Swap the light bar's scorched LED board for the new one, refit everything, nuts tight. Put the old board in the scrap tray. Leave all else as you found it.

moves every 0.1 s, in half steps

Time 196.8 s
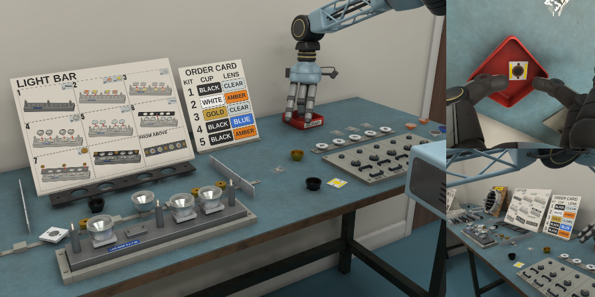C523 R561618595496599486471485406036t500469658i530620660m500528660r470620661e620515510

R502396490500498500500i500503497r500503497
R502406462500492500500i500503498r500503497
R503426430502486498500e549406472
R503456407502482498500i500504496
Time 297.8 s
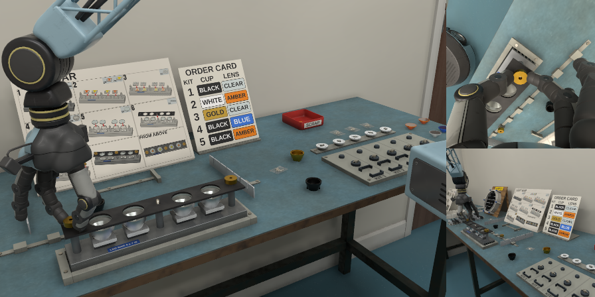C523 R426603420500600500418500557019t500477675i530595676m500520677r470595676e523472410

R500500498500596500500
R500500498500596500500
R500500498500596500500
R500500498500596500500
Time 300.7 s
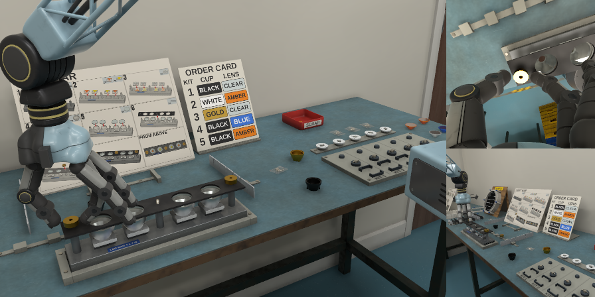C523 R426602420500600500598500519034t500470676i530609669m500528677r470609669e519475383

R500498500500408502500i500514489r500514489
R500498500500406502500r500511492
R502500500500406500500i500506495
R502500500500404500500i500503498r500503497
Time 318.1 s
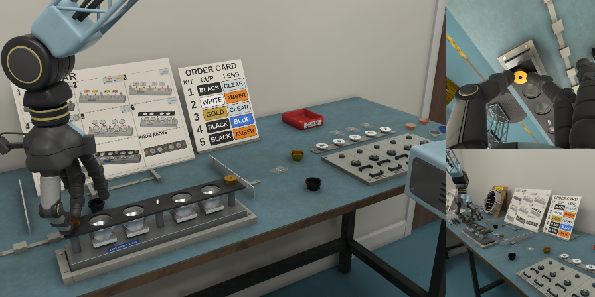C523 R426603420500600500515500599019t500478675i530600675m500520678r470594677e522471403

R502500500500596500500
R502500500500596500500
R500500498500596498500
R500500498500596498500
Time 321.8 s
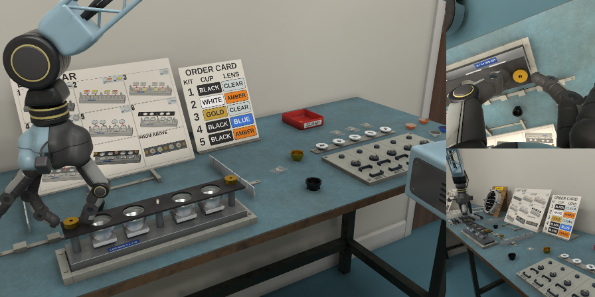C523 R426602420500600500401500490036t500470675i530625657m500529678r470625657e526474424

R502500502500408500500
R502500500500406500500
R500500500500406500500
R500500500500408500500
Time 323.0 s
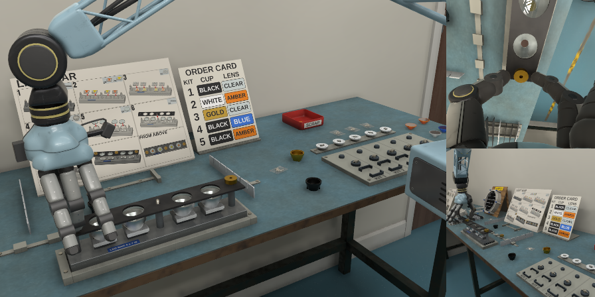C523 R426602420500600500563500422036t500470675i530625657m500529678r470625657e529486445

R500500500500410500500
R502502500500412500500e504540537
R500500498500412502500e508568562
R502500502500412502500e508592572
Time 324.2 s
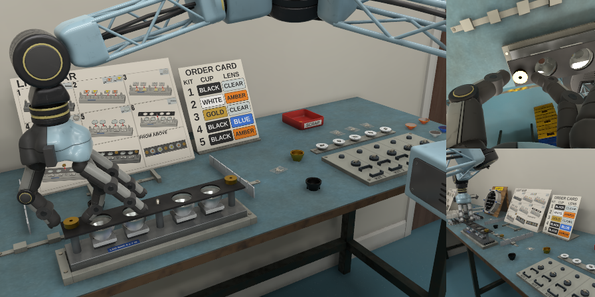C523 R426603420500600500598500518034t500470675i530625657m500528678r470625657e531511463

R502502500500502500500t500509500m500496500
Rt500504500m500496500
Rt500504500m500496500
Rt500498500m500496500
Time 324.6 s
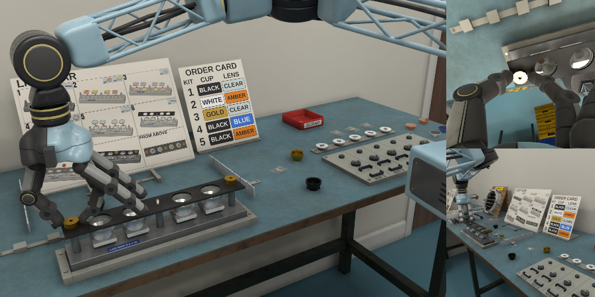C523 R426603420500600500598500518024t500475676i530625657m500522678r470625657e531511463

R500500500500504500500t500501500m500499500
R500500500500512500500t500505499i500497503m500494498r500496503
R500500498500542500500t500507498i500493506m500492497r500493506e497456479
R500500498500572500500i500493506m500491497r500493506e496412453
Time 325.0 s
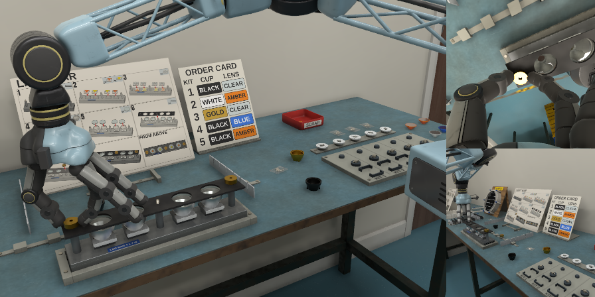C523 R426603420500600500600500496021t500477675i530620661m500521677r470620661e531508462

R501498496500588500500t500507498i500492506m500489496r500492506e493394432
R500498498498592500500t500508497i500492506m500487495r500492506e491402421
R500498500498592500500t500510496i500492506m500485494r500492506e491418421
R500496500500590500500t500511496i500492505m500483493r500492505
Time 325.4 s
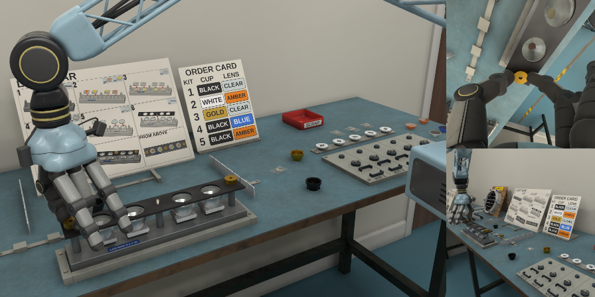C523 R427603420500600500575500433019t500478675i530611668m500520677r470611667e529487446

R500496500500588498500t500511496i500492505m500481493r500492505
R500498500498588498500i500493504r500492505
R498498500500590500500t500512496i500493504m500480493r500492505
R500498500500592500500i500494503r500492504
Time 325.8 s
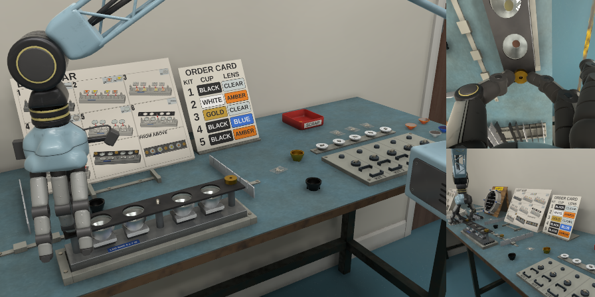C523 R427603420500600500517500401019t500478675i530602673m500520677r470602673e528482439

R500498500500592500500i500495503m500480492r500495502
R498498500500590498500i500496502r500497501
R500498500500590498500i500496502r500497501
R500500502500592500500
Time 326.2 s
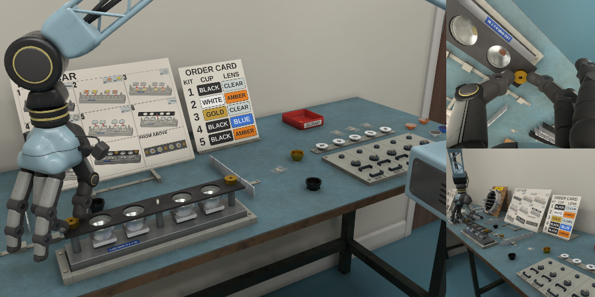C523 R427603419500600500450500413019t500478675i530597675m500520677r470596675e527478431

R500498502500592500500
R500498502500592500500
R500500502500592500500
R500500502500592500500
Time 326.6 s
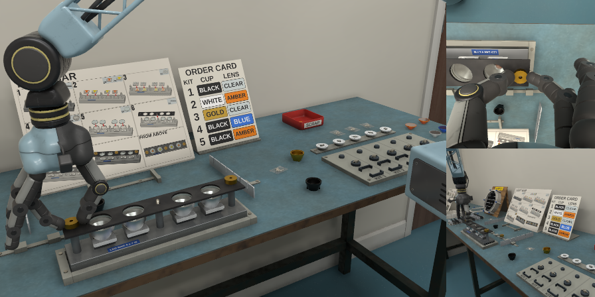C523 R426603419500600500406500465019t500478675i530597676m500520677r470595676e526474424

R500500502500594500500
R500500502500596500500
R500500502498596500500
R502500502498596498500
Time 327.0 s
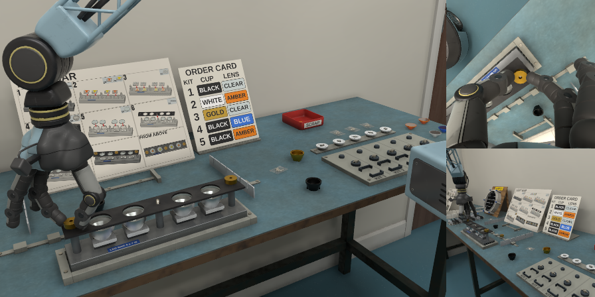C523 R426603419500600499407500536019t500478675i530597676m500520677r470595676e524472416

R502500502500596498500
R502500500502594498500
R502500500500594500500
R502500502500596500500
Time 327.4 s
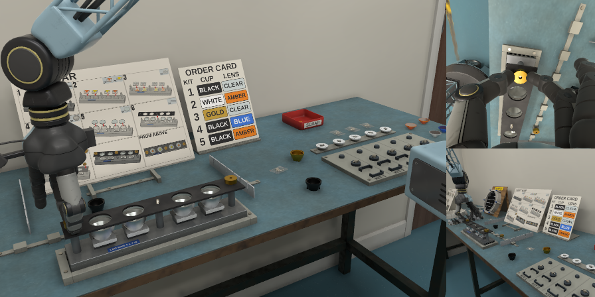C523 R426603420500600499453501588019t500478675i530597676m500520677r470595676e523472407

R502500500500596500500
R502500500500596498500
R502500500500596498500
R502500500502594498500
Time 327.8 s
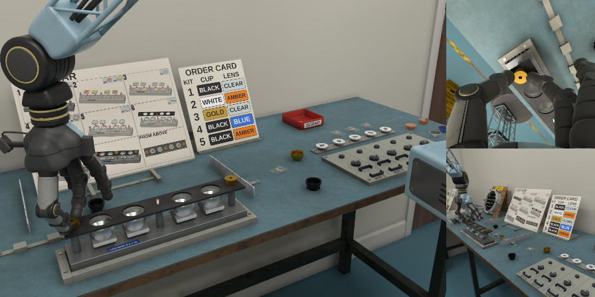C523 R426603420500600499523501597019t500478675i530597676m500520677r470595676e521472399

R502500500502594500500
R502500500500596500500
R502500500500596500500
R500500500500596498500
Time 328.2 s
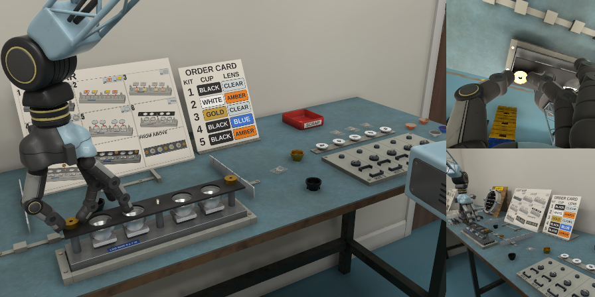C523 R426603420500600500582501558019t500478675i530597676m500520677r470595676e520473391

R500500498500594498500
R500500498500566500500
R500500498502528500500
hold
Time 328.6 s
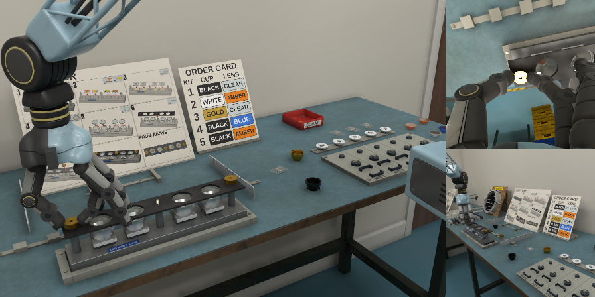C523 R426603420500600500598500522019t500478675i530597676m500520677r470595676e519474385

R500500500
Rt500511496i500499500m500483493
R500498500t500505498m500492497
R500494500t500499500i500501500m500500501
Ri500501500m500501500
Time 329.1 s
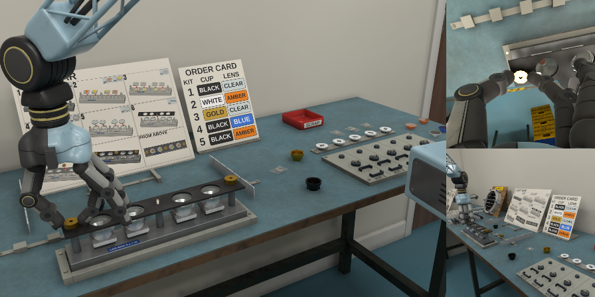C523 R426602420500600500597500523021t500477675i530597676m500522678r470595676e519474384

Rt500499500
R502498500500498500500t500499500m500500499
R500498500500494500500t500498500m500501499
R500498500500468500500t500494500i500505497m500505500r500505498
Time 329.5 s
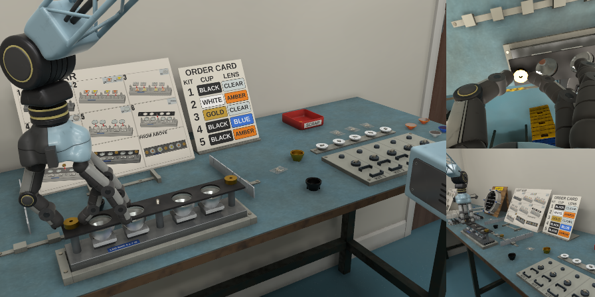C523 R426602420500600500596500527024t500476675i530597676m500523677r470595676e520474385

R500500500500434500500i500515491r500515492
R502500502500416500500t500495501i500517490m500505501r500517491
R502500500500410500500i500516489r500516490
R502500500500410500500i500514489r500515489
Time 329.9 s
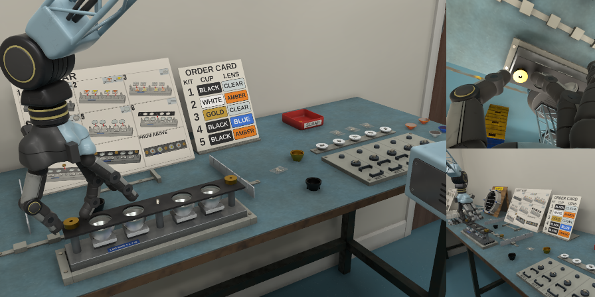C523 R426602420500600501562499578034t500470676i530615665m500528678r470614666e521472391

R500500500498410500500t500499500i500511491r500512491
R500498500498410502500r500509493
R500498500500410502500
R502498500500412500500
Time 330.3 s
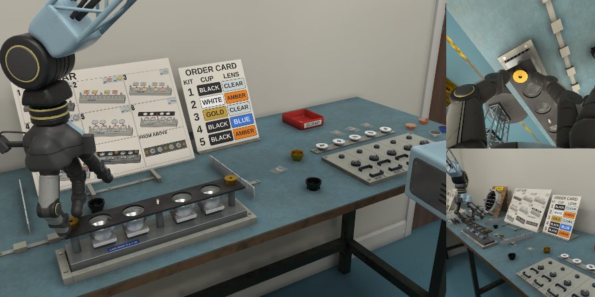C523 R426602420500600500499500600035t500470676i530624658m500528678r470625657e522471399

R502498500500412500500i500501499
R500500500500438500500
R500498500500474500500
hold
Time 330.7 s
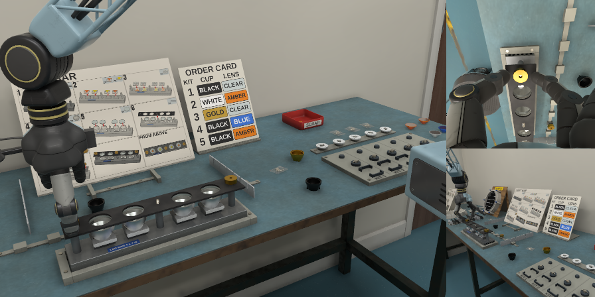C523 R426602419500600500463500593035t500470676i530624657m500528678r470624658e523471404

hold
hold
hold
R502502500t500503500m500497500
R502504500t500505500m500495500
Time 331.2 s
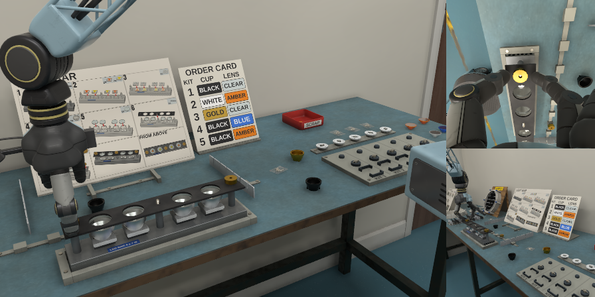C523 R426602420500600500464500593035t500470676i530625657m500528678r470624658e523471404

Rt500505500m500495500
R500502500t500505500m500495500
Rt500505500m500495500
R502500500500502500500t500502499i500499501m500496499
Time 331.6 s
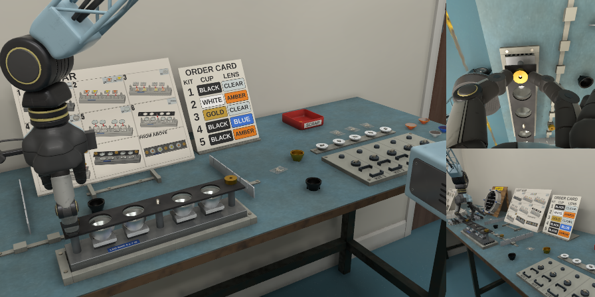C523 R426603420500600500464500593023t500475676i530625657m500522678r470624658e522472404

R502500500500504500500t500507498i500495504m500490496r500498502
R500500500500510500500t500511496i500493506m500482493r500494505
R500498500500542500500t500514495i500492506m500479492r500490508
R500498500500576500500t500514495i500492506m500479492
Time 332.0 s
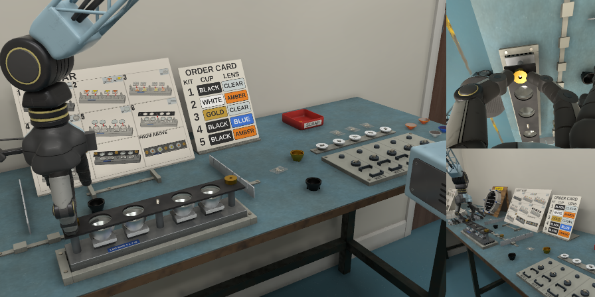C523 R426603420500600500478500597019t500477675i530618662m500520677r470619662e522472403

R500498500500592500500i500492506r500492506
R500498500500594500500i500492505r500492505
R500500500500594500500i500492505r500492505
R500500500500594500500i500492505r500492505
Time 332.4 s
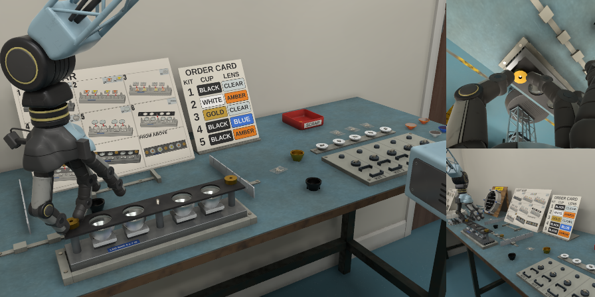C523 R426603420500600500545500589019t500477675i530609668m500520677r470608669e521472395

R500500500500594500500i500492505r500492505
R500500500500594500500i500492504r500492505
R500500500502594498500i500491504
R500500498502594498500
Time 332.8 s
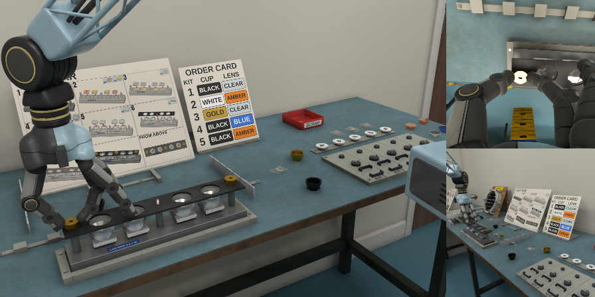C523 R426603420500600500592500539019t500478675i530599674m500520678r470600675e520474387

R500500498500594498500
R500500500500574500500
R500502500500536500500
hold
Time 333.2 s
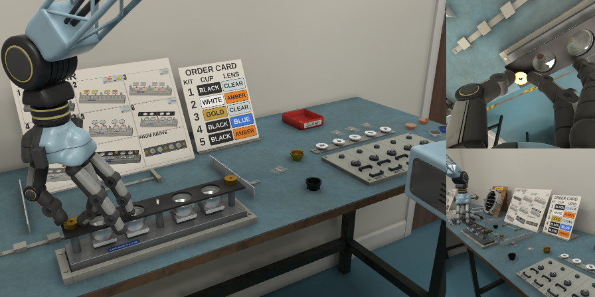C523 R426602420500600500599500489018t500479675i530596675m500521678r470599675e519475381

hold
Rt500508497i500499501m500483493r500500499
Rt500503499m500494498r500500499
Rt500499500i500501500m500501500r500501500
Ri500500499r500501500
Rt500499500
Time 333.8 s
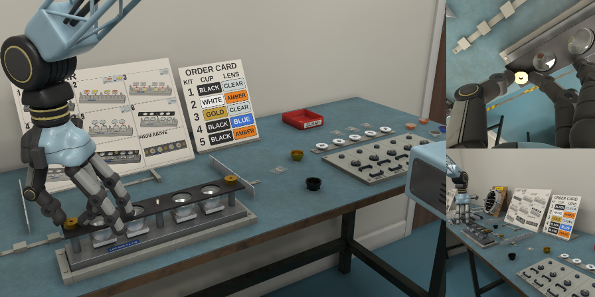C523 R426602420500600500599500488022t500478675i530596676m500523678r470600675e519476381

Rt500499500m500499500
Rt500497500i500503499m500502499r500501499
Rt500492500i500512495m500506499r500509494
R502500500500500500500t500490501i500516492m500508500r500515490
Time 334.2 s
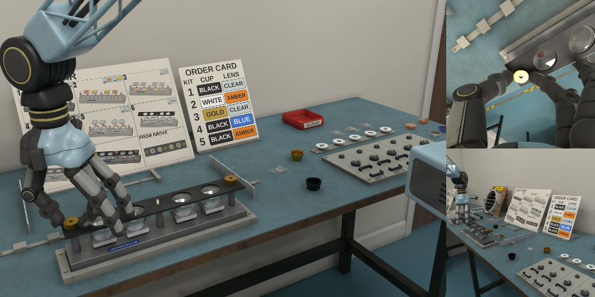C523 R426603419500600500599500489027t500475675i530599674m500525678r470601674e519476381

Ri500520488m500505500r500516490
R502496502500496500500t500497501i500517488r500516489
R510482512500480500500i500512491r500511491
R520468524500458500500i500507494m500499500r500507494
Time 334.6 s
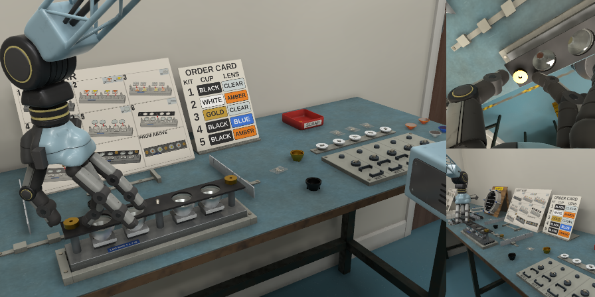C523 R427601420500600500600500495039t500468676i530620661m500530678r470620661e519474382

R533468536500438500500r500504496
R538480543500424500500i500503498
R539490545500418500500
R541492545500416500500r500501499
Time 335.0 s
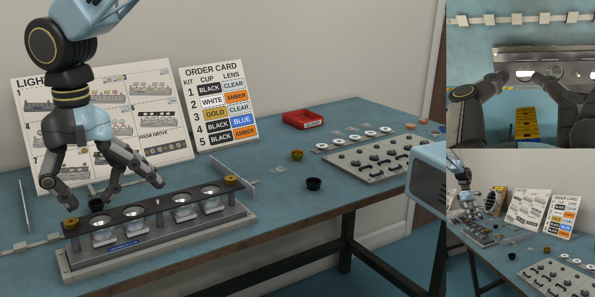C523 R435597429500600500589500546038t500468676i530625657m500529678r470624657e525466391

R541494545500416500500
R541498547500416500500
R543500548500414500500
R543498548500414500500
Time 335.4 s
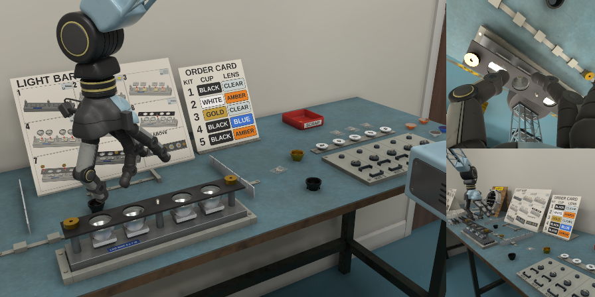C523 R444596439500600500543500590038t500468676i530625657m500529678r470624657e531460404

R543498548500414500500
R541500547500412500500
R543498550500412500500
R543498550500414500500
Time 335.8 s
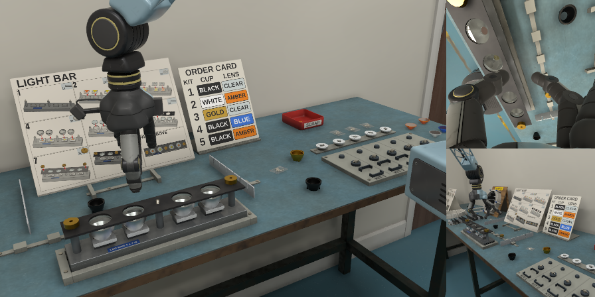C523 R453596449500600500479500598038t500468676i530625657m500529678r470624657e538456417

R543498548500414500500
R543500548500414500500
R543500548500414500500
R541498549500414500500
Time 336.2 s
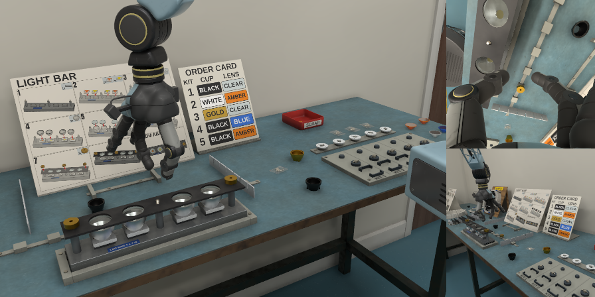C523 R462596459499600500424499565038t500468676i530625657m500529678r470624657e546453430

R541498547500414498500
R543500548500414500500
R543502548500414500500
R541504547500418500500
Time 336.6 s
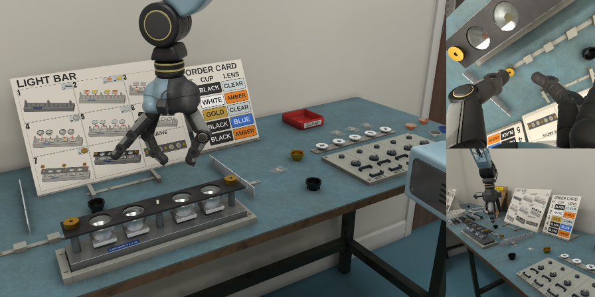C523 R471597469500600500400500505038t500468676i530625657m500529678r470624657e555452443

R534508540500428500500
R529516533500442500500
R522524524500456500500
R516538517500468500500
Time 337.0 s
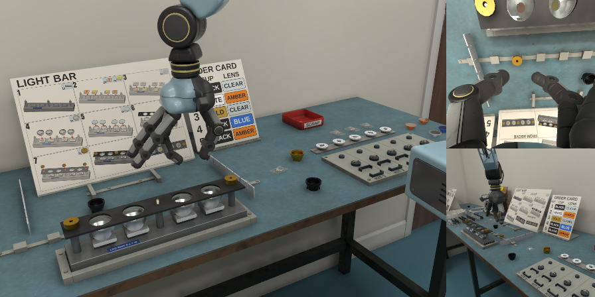C523 R478600476500600500408500461038t500468676i530625657m500529678r470624657e561454452

R509562510500484500500
R504574503500496500500
R500566500
R500546500
